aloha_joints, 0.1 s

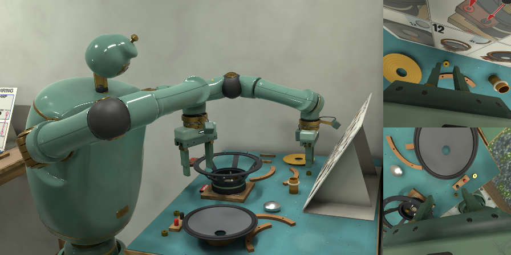R joints 126 15 -93 102 -104 106 -104, 453 -7 166, 0 0 -100, -39 -92 0, 68. L joints 118 47 -117 59 135 -95 44, 631 441 47, 0 0 -100, 13 -99 0, 30. Torso joints 189. Base. Camera 1062 -1049 616, -49 83 -27, 87 49 -7
[2.051, 0.825, -2.036, 1.022, 2.360, -1.654, 0.761, 0.27, 2.206, 0.260, -1.630, 1.785, -1.812, 1.855, -1.819, 0.62, 0.189, 0.000, 0.000, 0.000]

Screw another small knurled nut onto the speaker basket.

[2.032, 0.826, -2.032, 1.018, 2.348, -1.635, 0.748, 0.27, 2.206, 0.260, -1.630, 1.784, -1.813, 1.855, -1.819, 0.62, 0.189, 0.000, 0.000, 0.000]
